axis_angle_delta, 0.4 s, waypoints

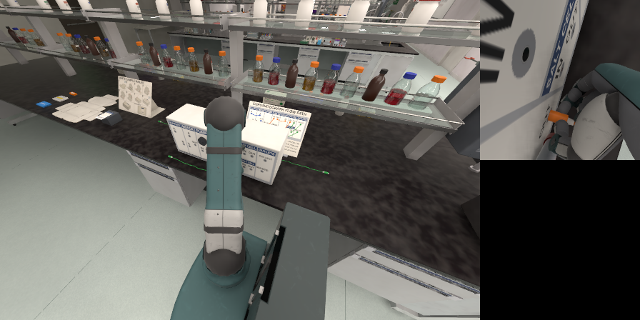R 273 -473 886, 66 -54 -52, -59 6 -80, 0, tips 13 38 105, 19 59 108, 6 46 63. Base. Head -66 46. Camera -27 102 1595, 29 -64 -72, -91 -41 0

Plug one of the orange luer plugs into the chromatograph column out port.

position: 0.2 -0.3 0.1; rotation: -0.84 -0.32 0.44 0.5; thumb: 0.6 1.4 -0.8; index: 0.2 -1.6 -1.0; middle: 0.0 0.0 0.0
base: 0.0 0.0 0.0
head: 0.2 0.0
